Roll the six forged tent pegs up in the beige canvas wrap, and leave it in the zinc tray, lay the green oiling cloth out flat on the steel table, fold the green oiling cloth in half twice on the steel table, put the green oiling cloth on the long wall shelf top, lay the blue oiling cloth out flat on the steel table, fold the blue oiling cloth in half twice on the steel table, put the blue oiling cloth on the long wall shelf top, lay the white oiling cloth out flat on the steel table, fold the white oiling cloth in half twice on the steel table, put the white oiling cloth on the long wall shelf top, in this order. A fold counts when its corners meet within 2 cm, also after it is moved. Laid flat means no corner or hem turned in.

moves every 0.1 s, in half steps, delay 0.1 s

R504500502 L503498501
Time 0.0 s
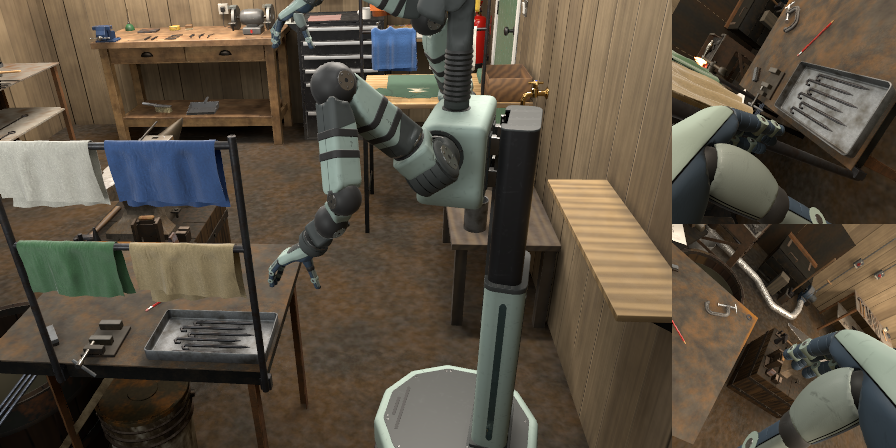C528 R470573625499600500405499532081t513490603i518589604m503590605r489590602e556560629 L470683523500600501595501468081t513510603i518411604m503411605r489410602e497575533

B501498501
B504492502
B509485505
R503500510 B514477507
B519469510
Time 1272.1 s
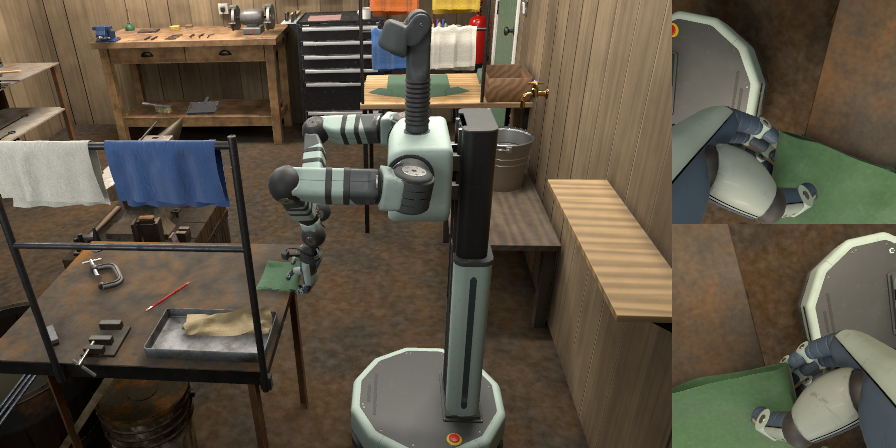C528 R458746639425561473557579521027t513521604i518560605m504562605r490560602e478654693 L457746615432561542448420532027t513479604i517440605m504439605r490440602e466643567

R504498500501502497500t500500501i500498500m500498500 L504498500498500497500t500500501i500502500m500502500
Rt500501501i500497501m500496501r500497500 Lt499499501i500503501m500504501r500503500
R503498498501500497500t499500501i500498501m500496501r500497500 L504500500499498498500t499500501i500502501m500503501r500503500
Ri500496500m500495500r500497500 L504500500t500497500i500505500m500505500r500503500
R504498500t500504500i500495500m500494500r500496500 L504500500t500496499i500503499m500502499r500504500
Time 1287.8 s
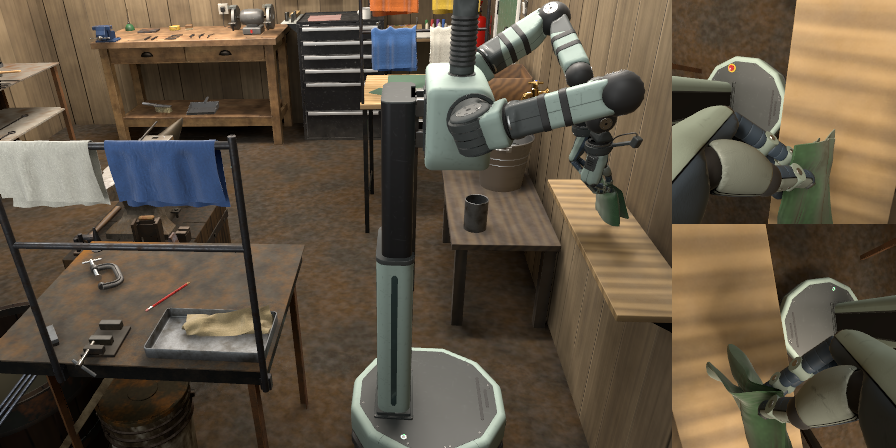C528 R671666594565571529436571471000t510530606i518541605m508544607r489539602e638586537 L672666619556571457555429456000t516469607i517454606m501459606r490462602e648573676

hold
hold
hold
hold
hold
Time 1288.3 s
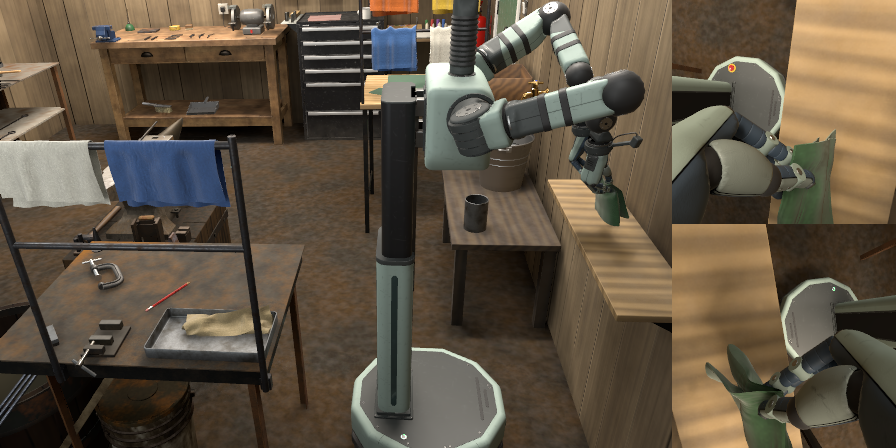C528 R671666594565571529436571471000t510530606i518541605m508544607r489539602e638586537 L672666619556571457555429456000t516469607i517454606m501459606r490462602e648573676

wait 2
R500500500 L502500499
R506500499 L506500499499498498500
R513502499501502497500 L513502499
R520504498t505528489i498487494m496490495 L521504500498496497500
R524508498502502496500t505524491i498489495m496491495 L527508499497494495500
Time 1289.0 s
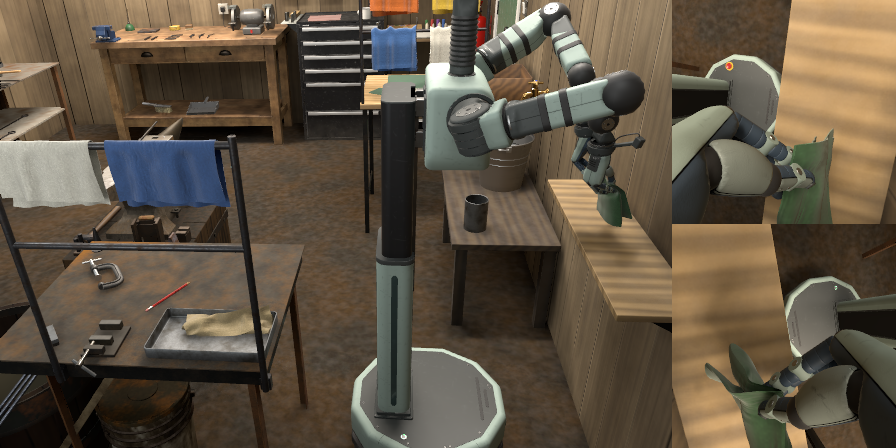C528 R673666594566570528436572472000t510530606i518541605m507544607r489539602e639586537 L675666618557570457555428457000t516469607i517454606m501459606r490463602e648573675

R526510497502502496500t505520493i499491496m498492496 L530510497495494496500
R528512496502502495500 L530510497495494496500
R526512497502502495500 L530512499497494495500
R524514498 L529514498497496495500
R522516499501502497500t505523492i497489495m501491496 L529514498497496495500
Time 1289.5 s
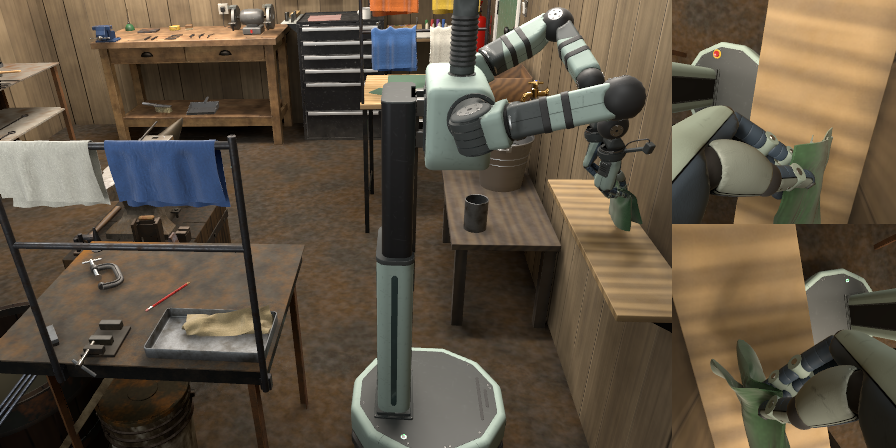C528 R682670593569567528438574474000t509530606i520542605m503544607r489539602e640590538 L685670617563565458554424463000t516469607i517454606m501459606r490463602e651578674

R521518497502502496500t505526490i497487494m501491495 L529516498497498495500
R521518497502502496500t504521493i497490496m501492496 L527520499498498497500
R519518496501502497500t505523492i498488495m501491496 L524518498498498497500
R512516498501502497500t506526490i499486494m501490495 L518516499498498497500
R506512499t506529488i497486493 L512512500498500497500
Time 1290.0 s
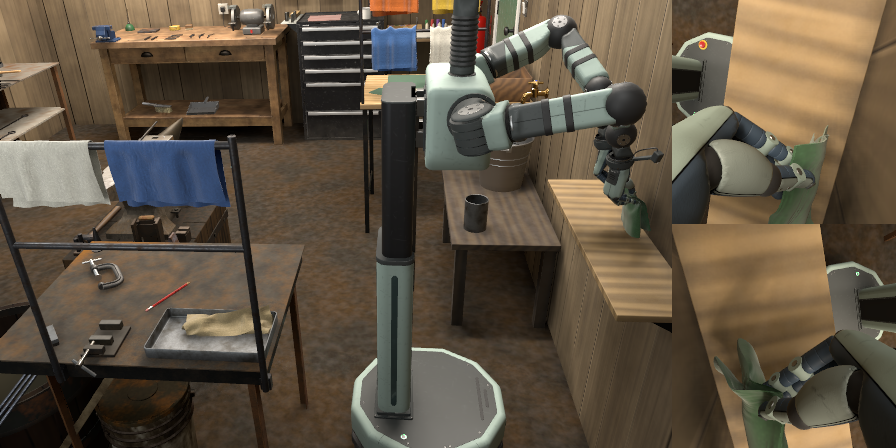C528 R687675592571565528440576476000t509529606i519540605m503543607r489539602e641593539 L692675616566562458553422466000t516469607i517454606m501459606r490463602e653582672

R502506499t506532486i496485493m501489494 L504508500
R500502500t507535484i496484491m502488493 L500502500499500498500
Rt507536483i497482491
L498498501
Rt507529489i497486494m503490495
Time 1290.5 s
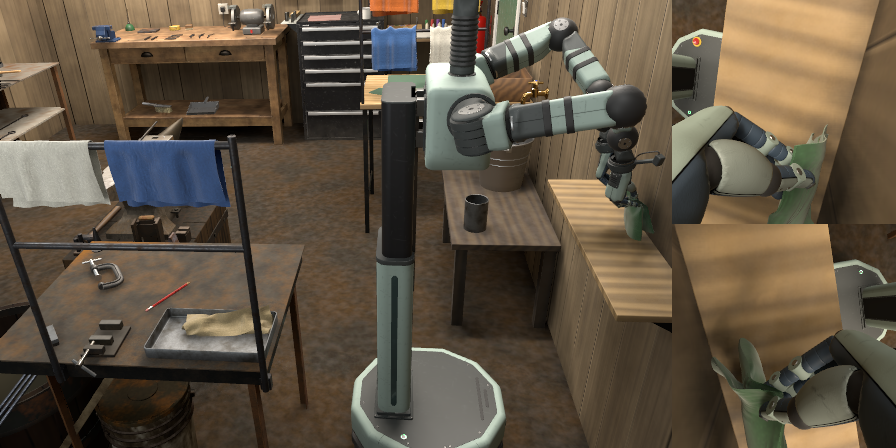C528 R688676592571565528440576477000t508529606i518541605m501543607r489538602e642594539 L693676616566561457552421467000t516469607i517454606m501459606r490463602e653583672

Rt506522493i499490496m503492496
hold
hold
hold
R496500500 L497500502
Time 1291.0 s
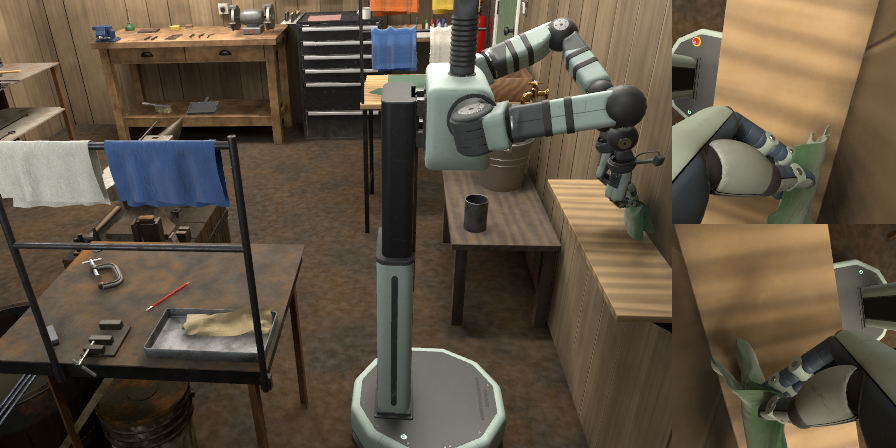C528 R688676592571565528440576477000t509529606i519541605m503543607r489538602e642594539 L693676616566561457552421467000t516469607i517454606m501459606r490463602e653583672

R496504500501500497500 L497504502
R496512500 L494512501
R495516498501500497500t505524492 L491516500
R495518498502500495500t505522493 L489520501
R493520499 L486522503
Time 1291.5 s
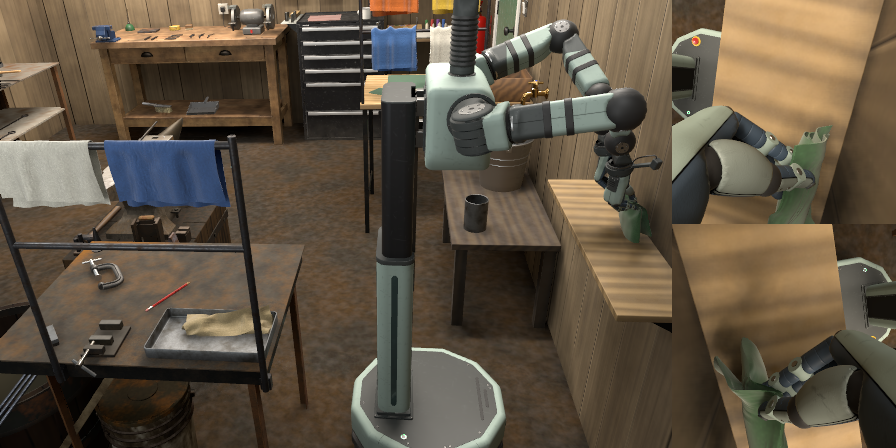C528 R688679592572563528441578477000t509529606i519541605m503543607r489538602e642596539 L692679616566561457552421467000t516469607i517454606m501459606r490463602e654585672

R488520500 L483520503
R485518502502502499500 L480516502500498500500
R480514502 L478516501
R478514501 L474514503
R476514502 L474514503500498500500
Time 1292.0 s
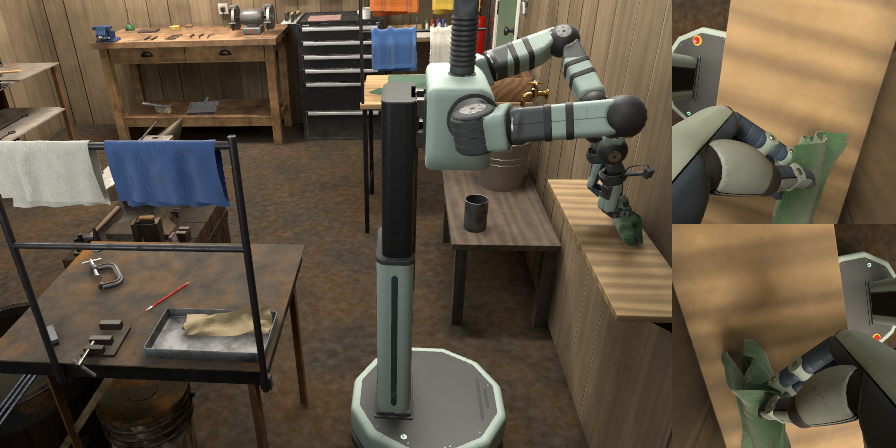C528 R684684592574561528443579479000t509529606i519541605m503543607r489538602e642599538 L687685617566562458552421467000t516469607i517454606m501459606r490463602e655588672

R474514503500502500500 L474514503
R476514502498502501500 L476514502
R478514501 L476514502501498502500
R479516503499502503500 L476516502
R479516503499502503500 L478516501501498502500
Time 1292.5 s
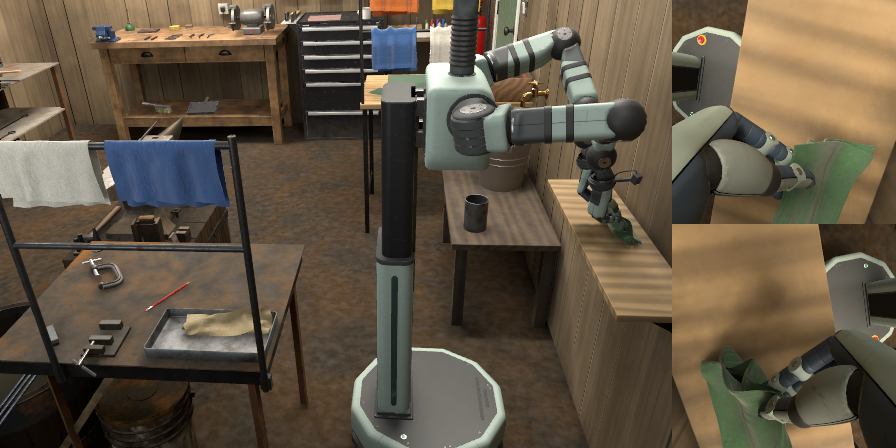C528 R679689593573562527441578479000t509529606i519541605m503543607r489538602e643602538 L681689617567562459553422468000t516469607i517454606m501459606r490463602e656590671

R479516503498502504500 L478514501502500503500
R479514503498500504500 L479514503502500503500
R479516503498500504500 L477516504502498503500
R478516501500502504500 L476518502502498503500
R479516500498502505500 L478516501502498503500
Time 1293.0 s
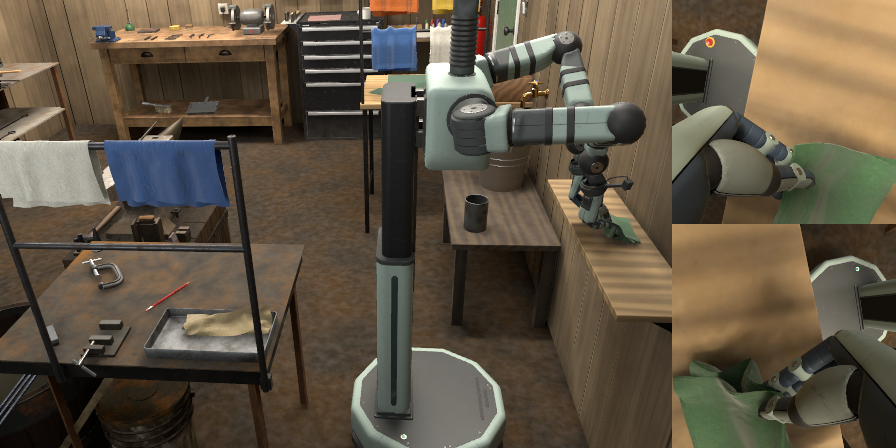C528 R673693594571565525438576478000t509529606i519541605m503543607r489538602e644604540 L675694618565565461556424467000t516469607i517454606m501459606r490463602e657593669

R479516500498502505500e503516505 L479516500503498505500
R480516502498502505500e503518505 L479516503505500504500
R480516502498502505500e503518505 L479516503505500504500
R483514503498502505500 L480514502503498505500
R486512503498500504500 L485512502
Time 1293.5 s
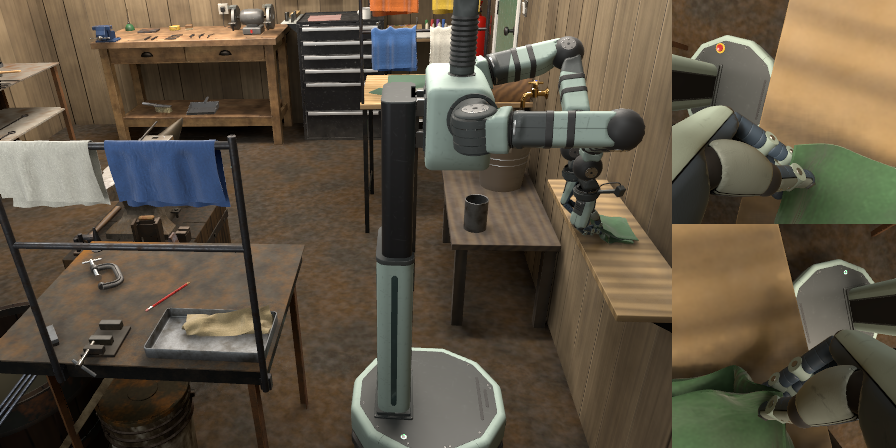C528 R669698594569569523434572479000t509529606i519541605m503543607r489538602e644607541 L671698618563569464559428465000t516469607i517454606m501459606r490463602e657595667

R489508501498500504500 L488508502502498503500
R491504500 L492504502
L496502500
hold
R497500499
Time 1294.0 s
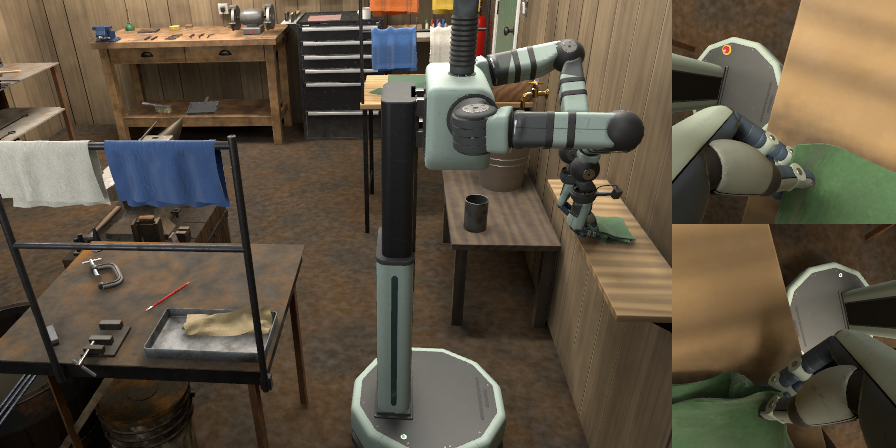C528 R667700594567571522433571478000t509529606i519541605m503543607r489538602e645609542 L669700619562571465561429465000t516469607i517454606m501459606r490463602e658597666

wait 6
R500498500 L498498501
L500498500
R500498500499500503500t504517495i498494498m501495497r500502500 L500498500501500502500t500472488i499516493m502506496r500499499
R501496502t504513497i498497499m501496497 L502496499502500503500t498484495i500510497m502503498r500498500
R504496502499500503500t504505499i499505501m500501498r500507500 L502496499502500503500t496497498i499501499m502497499r499493500
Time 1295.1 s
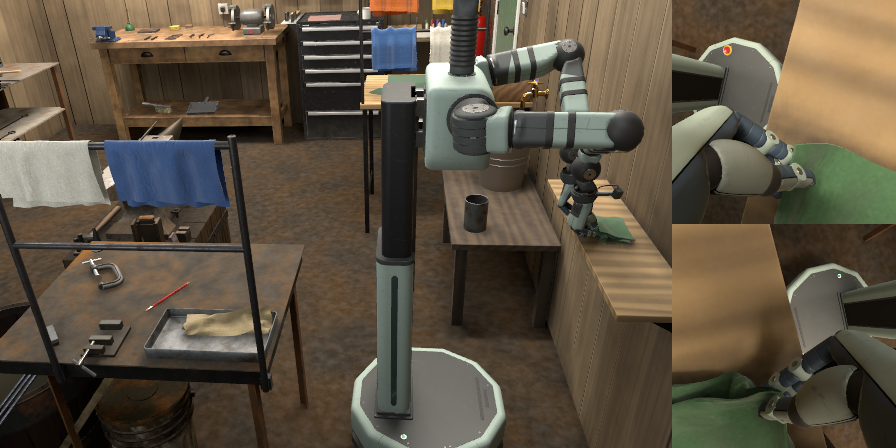C528 R668699594566572522432570478001t509529606i518541605m504544607r489540602e645608543 L669699618561572465562430464001t517469607i520454607m502458606r490460602e657596665

R503496501498500504500t504508498i499501500m500498498r500503500 L503496498502500503500t495494498i498504499m502500499r500497500
R501496502498500504500t504505498i500503499m500501498r500505500 L502496496502500503500t495497497i499501498m501497499r500494500
R502496503498500505500t504508498i500501499m500498498r500501500 L501496497502500503500t496494497i499503498m501500499r500498500
R502496503498500505500t504504498i500504498m500502498r500504500 L501496497502500503500t497497497i499499498m501497499r500496500
R502496503498500505500t504505497m500500498r500502500 L502496496503500505500t498497498i499500498m500499499r500498500
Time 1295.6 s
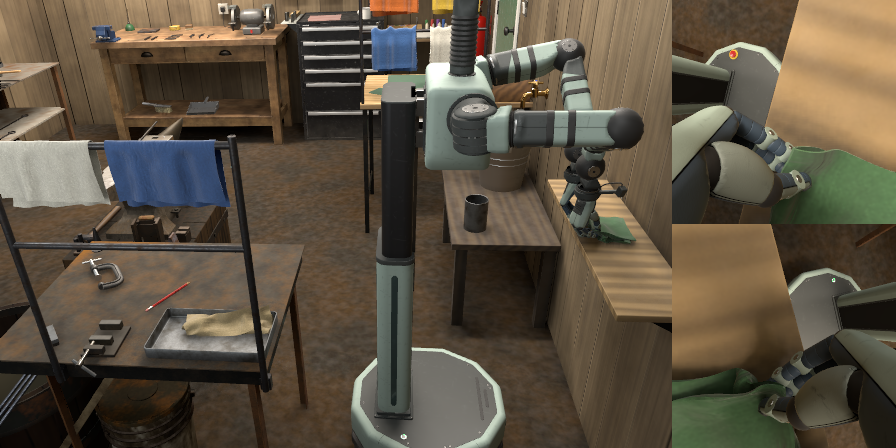C528 R669699595563575521429566477002t512532605i518547605m503546605r489545602e645608544 L670699618558574467565433463003t512469605i517453605m504453606r490454602e657596664

R502496503498500505500t503500498i500505498m500504499r500505500 L501496497503500505500t498501498i500497498m500496499r500495500
R504498502498500505500r500503500 L501498497503500505500m500496499r500497500
R502498503498500505500t501495499i500506499m500507500r500505500 L501498497503500505500t499505499i500494499m500494499r500494500
Rt499493501i500503502m500505501r500505500 L499498498503500505500t501506501i500495501m499496500
R497498502499500503500t498491501i500505502m500506501r500507500 L497498499t502508502i500493502m499495501r500493500
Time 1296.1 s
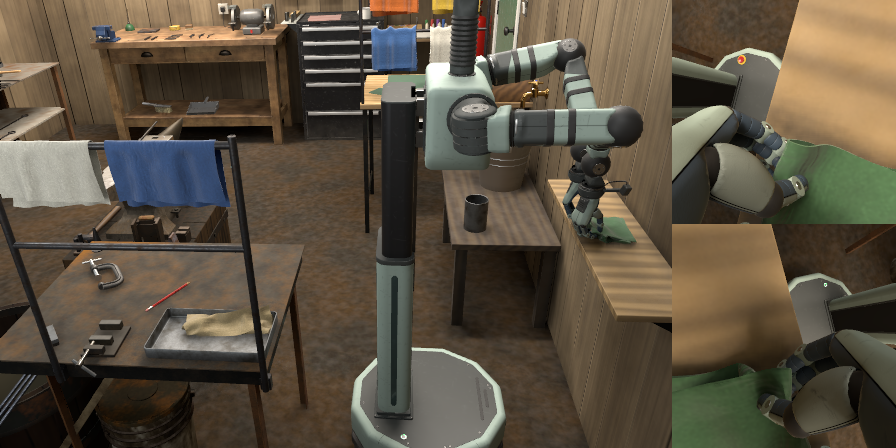C528 R670699595560578520426563476010t515530603i518553603m503552604r489551602e646607546 L671699617554578469568437461011t511471603i517448603m504447604r490448602e657596663

R491498500t498493501 L491498500501500502500
R484496500498500501500t499492501i500505501m500506501r500507500 L483498503t501507501i501494501m500494501r500493500
R478496501t500497500i500501500m500502500r500502500 L477496504t500502500i500499500m500498500r500499500
R474496503t500496500i500503500m500504500r500504500 L475496505t500504500i500497500m500496500r500497500
R473496501t500499500i500501500m500501500r501500500 L474496503t500501500i500499500m500499500r500500501
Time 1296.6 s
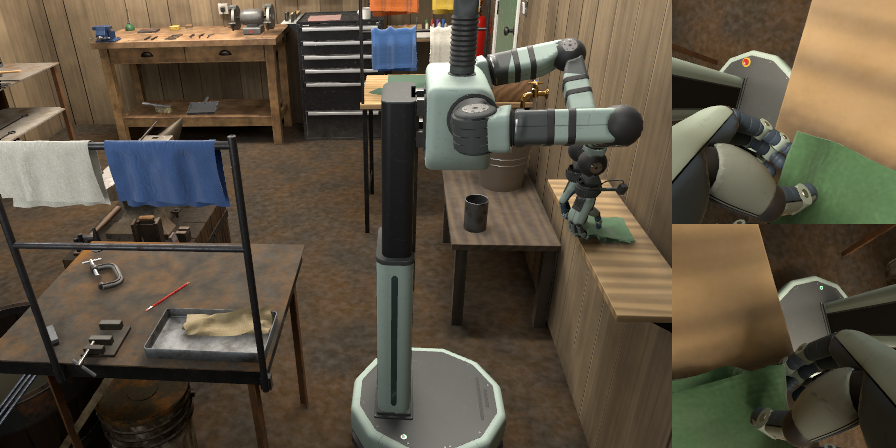C528 R666698595559579519425562475025t513520604i518558605m503559605r489559602e646607546 L668698618553579469568438461026t513480605i517441605m503441605r490441602e657595663

R477496499t500496500i500504500m500504500r500503500 L476496502t500504500i500496500m500496500r500496500
R479496500t500498500i500502500m500501500r500501500 L479496503t500501500i500499500m500499500r500499500
R482496501t500495500i500504500m500504500r500505500 L483496503t500504500i500496500m500496500r500496500
R488496502t500493500i500507500m500507500r500507500 L488496500t500507500i500494500m500494500r500493500
Rt500491500i500509500m500509500r500509500 Lt500509500i500491500m500492500r500491500
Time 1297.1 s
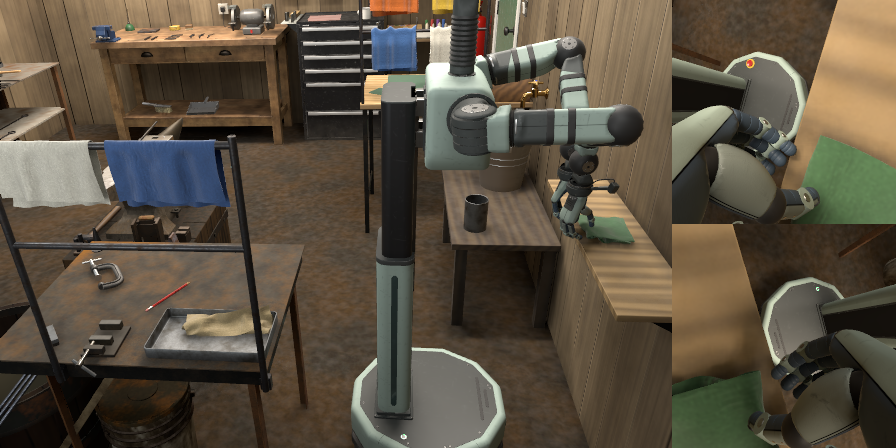C528 R661697596559579519425562475038t513514604i518564605m503565605r490565602e646606546 L662697618553579470568438461037t512485605i517436605m503436605r489435603e657594663

Rm500506500
Ri500503500
hold
R497498499 L498498501
R496496498501500497500 L498496504498502497500
R497490495503498494500t500501500i500499500m500499500r500499500 L498492508496502493500i500501500r500501500
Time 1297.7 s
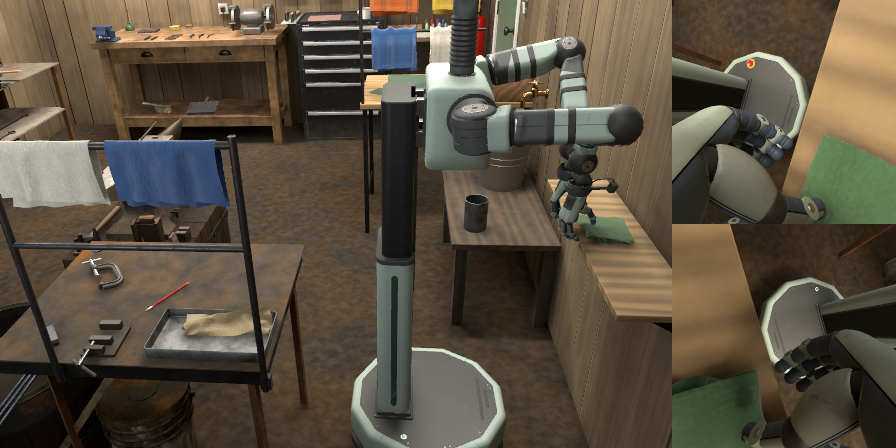C528 R661697596559579519425562475050t512508604i518570606m503570605r490571602e646606546 L662697618553579469568438461049t512491605i518429605m503430605r489429602e657594663

R498484488505494488500 L501482513494502490500
R499476482508492482500t500502500m500498500r500498500 L504474519491504484500t500498500i500502500m500502500r500502500
R503470477510492476500t500504500i500499500m500499500 L506470522487506477500t500496500m500501500
R506466474510490473500t501509500i500496500m500498500r500498500 L509466525485506474500t501489499i500505500m500503500r500502500
R507464475512490473500t500501500i500498500 L511464524483506475500t500499500i500501500m501500500
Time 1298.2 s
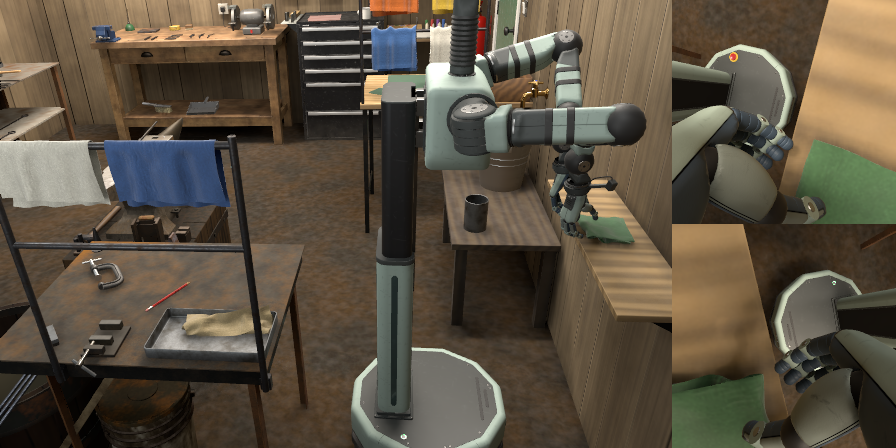C528 R662691592569567527437574475046t513511604i518569606m503569605r490569602e642602535 L664691622563567461557426464045t512489605i517431605m503431605r489431602e656589672

R511464478514492472500t500505500i500497500m500497500r500498500 L515464522483506475500t500494500i500505500m500503500r500502500
R515464478514492472500t500498500i500499500m500499500 L518466520483506475500t500503500i501500500m500501500
R519466478512492473500t500499500i500499500m500499500 L522466518483504475500t500502500i500501500m500501500
R519468480511492475500r500499500 L521468513484504477500i500499500m500501500r500501500
R516474484511494478500m500499500r500499500e462520446 L520472511486504480500t500501500
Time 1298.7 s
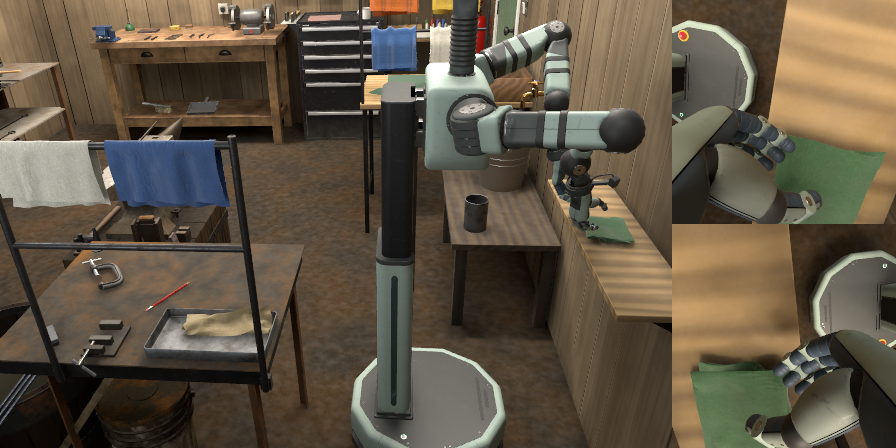C528 R667681586580544540460590481041t513513604i518566606m503566605r490567602e632602518 L670681627574544449537410475040t513487604i518434605m503433605r490433602e652587688

R513480490507496484500 L514482508492502486500
R509488495504496491500 L509488504495502491500
R503494498
hold
L498500501
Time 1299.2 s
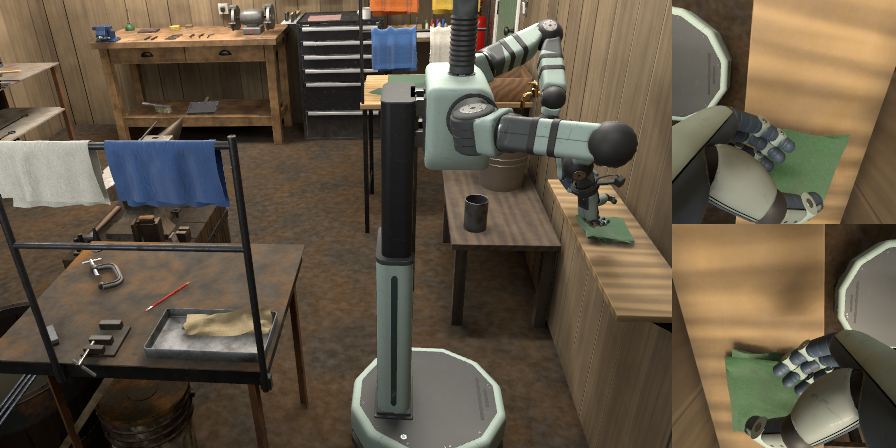C528 R670677584583534544470594483040t513513604i518566606m503566605r490566602e628604513 L673677628576534445528406480041t513487604i518434605m503434605r490433602e651588693

R497498499
hold
R495500503499500503500 L495500498501500502500
R491504505497502506500t500498500i500501500m500501500r500501500 L489504497503500505500t500502500i500499500m500499500r500499500e503502489
R484510509493502513500 L483508494509500511500e507496475
R479514512492502518500m500502500 L478514489512500516500i500498500m500498500
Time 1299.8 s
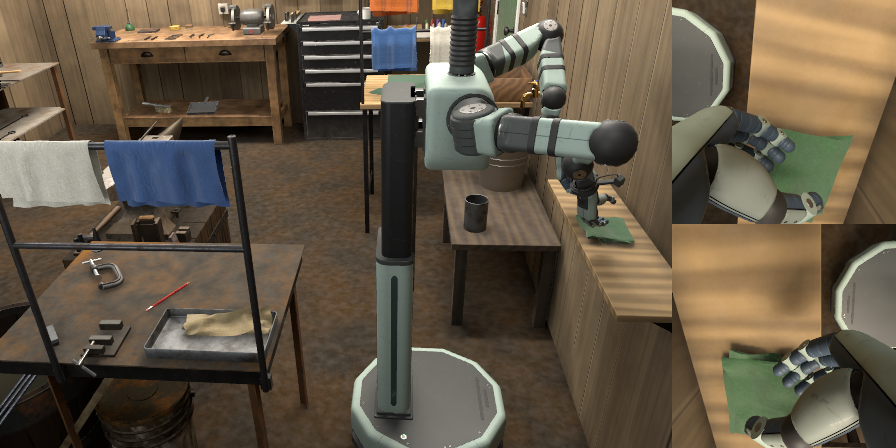C528 R668678584582538543467593482042t513512604i518567606m503566605r490567602e630603515 L672678628575537446530407478042t513488604i518434605m503434605r490433602e651588691

R477518513488502523500t500498500i500502500m500502500r500502500 L474518487516502521500t500502500i500498500m500498500r500498500
R476524514485502527500 L474524487518502524500
R479528512484504528500t500497500i500503500m500503500r500503500 L477528488519500526500t500503500i500497500m500497500r500497500
R483532510484504528500t500499500i500501500m500501500r500501500 L480532489518500527500t500501500i500499500m500499500r500499500
R486534508486502528500t500496500i500503500m500504500r500504500 L486534492518502527500t500504500i500497500m500497500r500497500
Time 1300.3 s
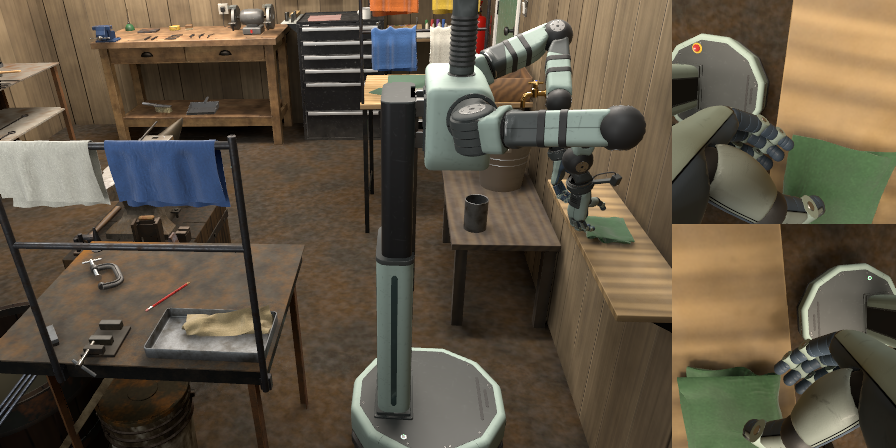C528 R663684587573558537448582474046t513510604i518569606m503569605r490569602e637600526 L666685625566558452546418466047t512490604i518431605m503431605r489431602e654586680

R491536508486502528500t500499500i500501500m500501500r500501500 L491536492518502524500t500501500i500499500m500499500r500499500
R496540505486502528500t500496500i500504500m500504500r500504500 L493540492518500524500t500504500i500496500m500496500r500496500
R498542504486500528500t500499500i500501500m500501500r500501500 L496544493518500524500t500501500i500499500m500499500r500499500
R497540502487500526500t500496500i500504500m500504500r500504500 L497542495517500522500t500504500i500496500m500496500r500496500
R498534504490502519500t500498500i500501500m500501500r500501500 L495536496514500520500t500502500i500499500m500499500r500499500
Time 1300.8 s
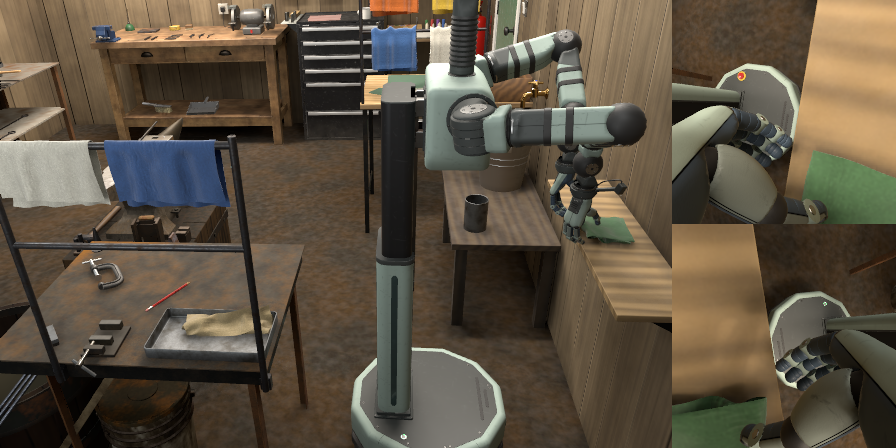C528 R661697588553581526427559465054t512506604i518572606m503572605r489573602e644605540 L663697623548580464564440452054t512494604i518428605m503428605r489427602e657593666

R498524504493502513500t500496500i500504500m500504500r500504500 L497526499510500513500t500504500i500496500m500496500r500496500
R498514501495500507500 L498516501507500508500
R497506499498500504500 L497506499
L497500499
hold
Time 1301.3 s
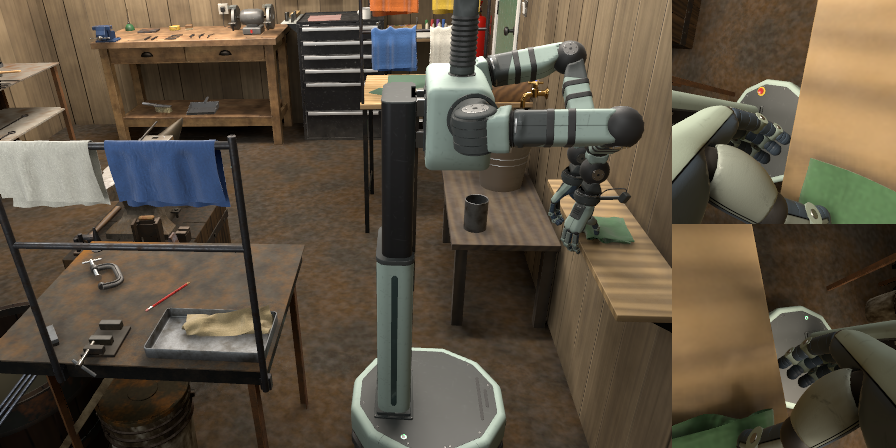C528 R661702588545587521422550463062t512502604i518577606m503577605r489577602e645607544 L663703623540587470569450448062t512498604i518423605m503423605r489423603e657597662

R498498501
hold
R498500501 L498500501
R498504501 L498504501
R497510502 L498508501
R496512505i500499500m500499500r500499500 L498512501
R496514505 L497514499
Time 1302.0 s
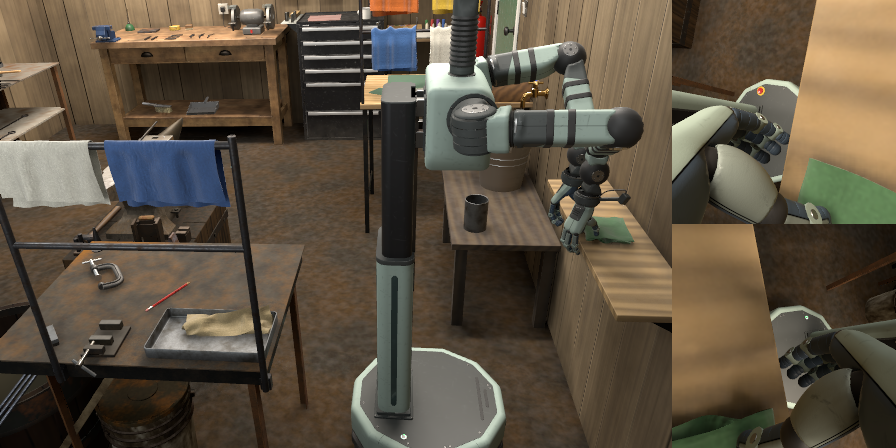C528 R661704589545587521422550463062t512502604i518577606m503577605r489577602e646608545 L663704623540587470569450448062t512498604i518423605m503423605r489423603e658598662

R496514505 L497514499
R498512504501500497500t500501500 L498510501
R498508504 L498508501
Lt501500500
R498504501 L498504501t501499500
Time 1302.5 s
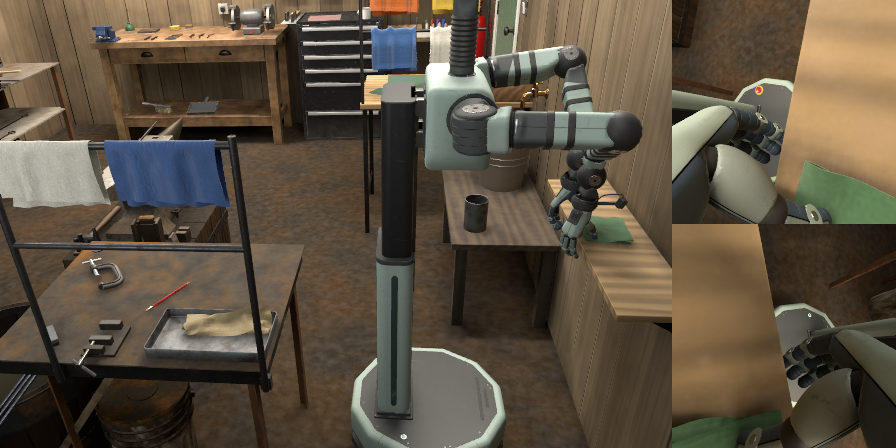C528 R660706589547586522422551464062t513501604i518576606m503576605r489576602e646610546 L663707623540586470569450448064t512499604i518423605m503423605r489423603e658600661

Lt501498501
Rt499503501 Lt500497501
R497502499t499504501
R496502500 Lt501495501
R494502501t499505501
R491502500t499506501 Lt501494500
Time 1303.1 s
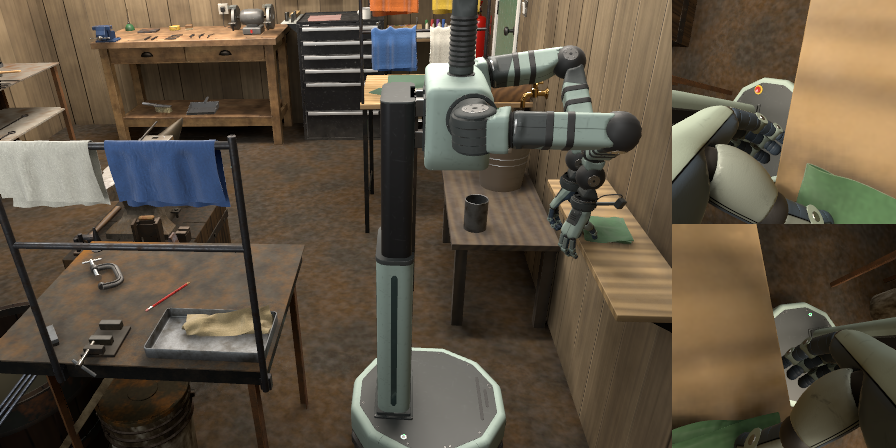C528 R660706589547586522423552464064t513500604i518576606m503576605r489576602e646610545 L663707623541586470569449448065t512501605i518423605m503423605r489423603e658600661

R491502500
R489502501t499508500 Lt501494500
R488502500
R488502500t499509500 Lt501494501
R490502499 Lt501493501
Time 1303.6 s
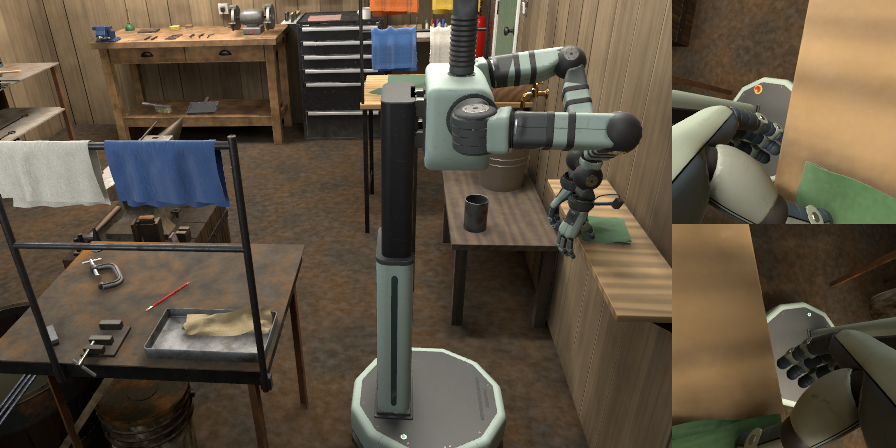C528 R658706590547585522423552464063t513501604i518576606m503576605r489576602e646610545 L663707622541586470569449448064t512500604i518423605m503423605r489423603e658600661

Rt499509500
hold
Rt500509500
Rt500509500 Lt501492501
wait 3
R495502498t500509501 Lt501492501
L498502501
L498500501t501491500
R497500499
hold
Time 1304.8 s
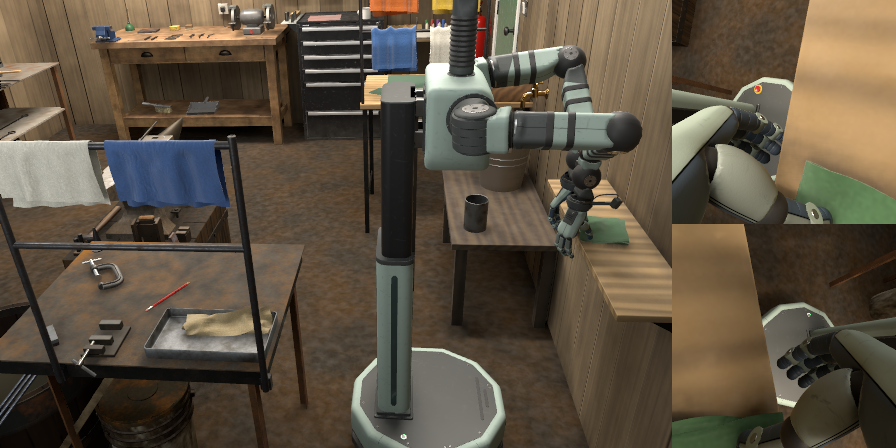C528 R658706590547585522423552464061t512503604i518576606m503576605r489576602e646610545 L663706622541586469569449448062t513498605i518423605m503423605r489423603e658600661

hold
R497502499t501508500 L498502504
R499502498 L499502503
R499502498t501507500 L501502502t501494501
R502502499 L501502502
R503502498 L504502502
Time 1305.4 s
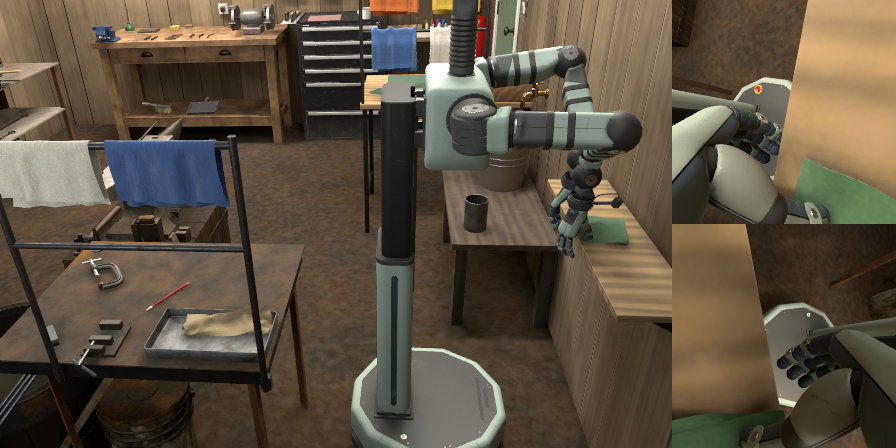C528 R658706590547586522423552464059t512505605i518576606m503576605r489576602e646610545 L664706622540586470569449448060t512496605i518423605m503423605r489423603e658600661

R505502497t501505501 Lt502496500
R505504497 L505504502
R505504497t502503501 Lt502497500
Rt503503500
Rt503503500 Lt502498501
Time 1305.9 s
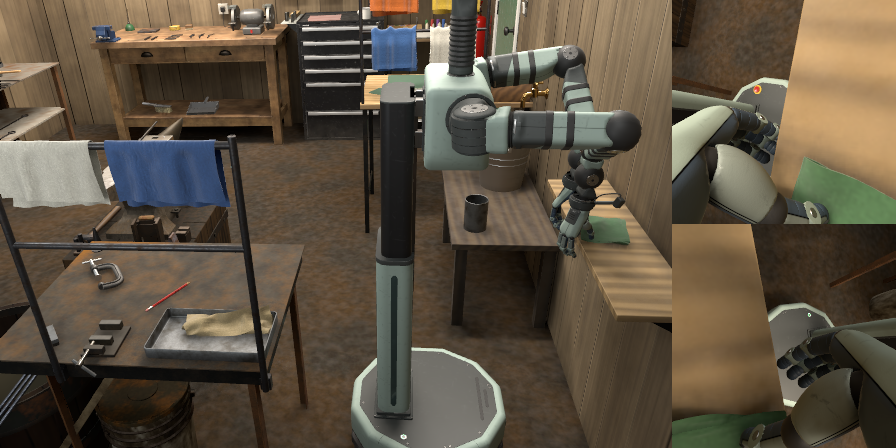C528 R659706589547585522423552464058t511505605i518576606m503576605r489576602e646610545 L665706622541586469569449448060t512495604i518423605m503423605r489423603e658600661

Rt503502500 Lt503499501
Rt504502500
L500502500
Rt503502500 Lt502498500
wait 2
R497500499 L498500501
R497496499e501504497 L497498502
R496490500t502502501 L497492502
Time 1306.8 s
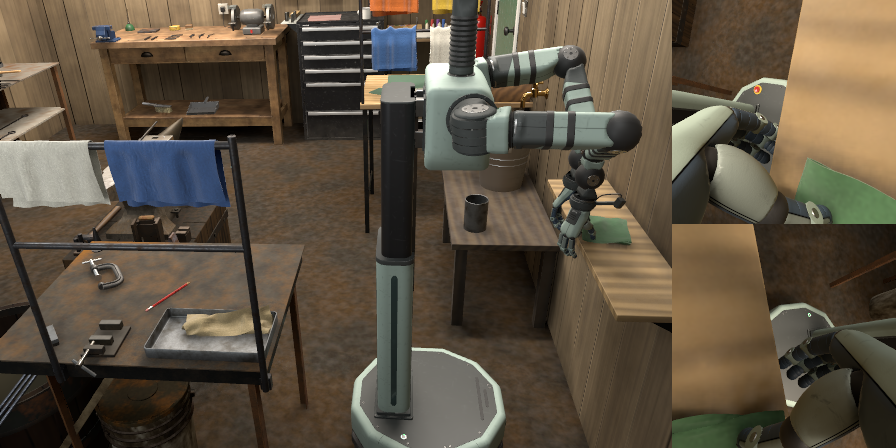C528 R659706589547586522423552463060t514504604i518576606m503576605r489576602e646610545 L665706622540586470569449448062t513497605i518423605m503423605r489423603e658600661

R496484500 L496484500t501499500
R496476500t499499500 L494476501
R495470498502500495500t498500500i500499500m500498500r500498500 L495470503497500495500t499499500i500502500m500502500r500502500
R496464498507498484500t498501500m500499500r500496500 L495464503489498485500t499496500r500505500
R501460497512498477500t499498500i500501500r500499500 L498458504484498479500t499500500i499500500m500501500r500502500
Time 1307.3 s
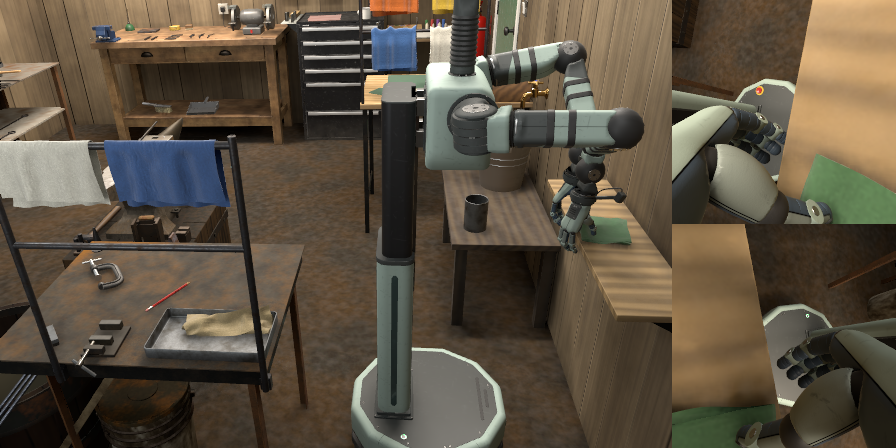C528 R659700589549584523424554464058t514505605i518575606m503575605r489575602e644606541 L664701623542585469568447449059t514496605i518424605m503424605r489424602e657594664

R504456495513498474500t499501500i500498500m500497500r500498500 L498454505482498476500t499498500m500503500r500501500
R508454493513498474500t500502500i500496500m500495500r500497500 L500454509481498474500t499495500i500503500m500502500r500503500
R509458492513498474500 L500458509481500474500t500491500i500506500m500502500
R511462491514498472500i500496500m500496500r500496500 L502460508482500473500t500501500i500501500m500502500r500501500
R513464490514498472500t500502500i500496500 L508464509483500475500t500500499i500502500m500505500r500503500
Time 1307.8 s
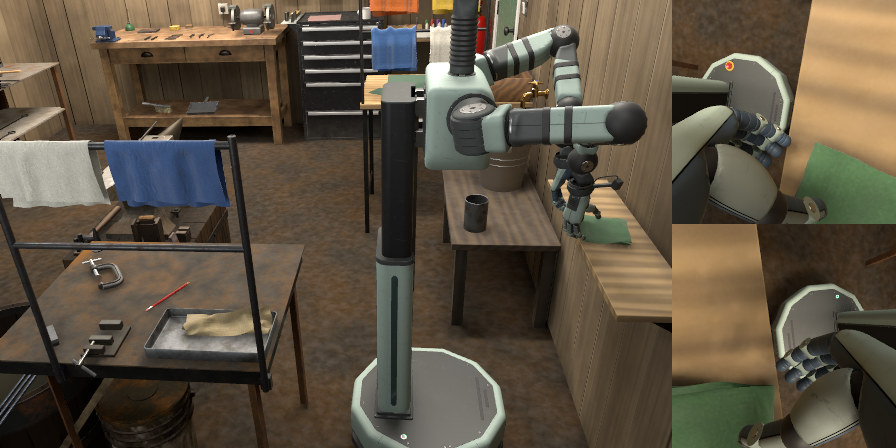C528 R661689588565569532438572469053t513506605i518572606m503571605r490571602e640601532 L665690624559569457556427460051t513490605i517427605m503427605r489428602e655588674

R515468489515498473500i500496500m500497500r500497500 L513468511482500476500t500499500i500505500m500505500r500504500
R518472487515498473500t500502500 L517470513481500474500i500505500m500504500
R519474489515498473500t500502500i500497500m500498500r500498500e467520445 L520474514483500475500t500497500i500505500m500503500r500503500
R517476490514498476500t500503500i500498500 L520478514485500478500t500494500i500502500
R515482489510498481500m500499500r500498500 L517482513487500482500t500501500
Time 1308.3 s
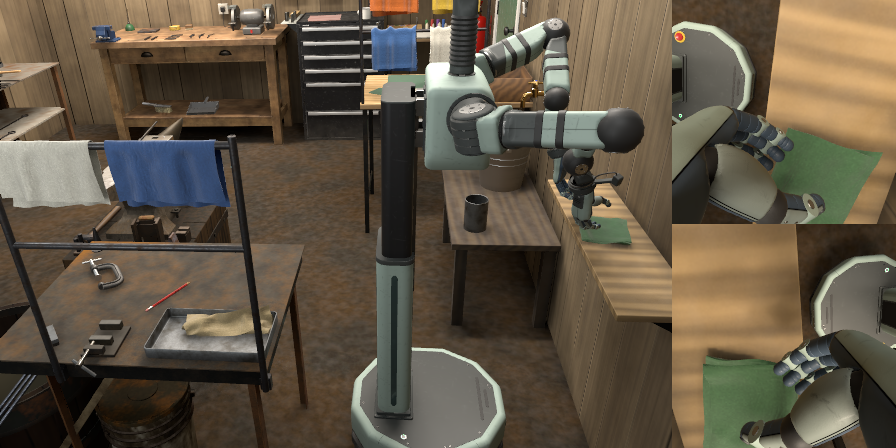C528 R667680585579546541459589479046t513509605i518567606m503567606r490568602e633601519 L670680626572545448537411473043t513488605i517433605m503433605r489433603e652586686

R509488492506498485500t500503500r500499500 L511490507491500489500t500501500
R505494497504498491500t500505499i500496499m500497499 L507494505496500493500t500501500i500501500
Rt500500499i500499500m500499500 L502498503498500497500
Rt500501500i500501500 L498498501
Rm500501500
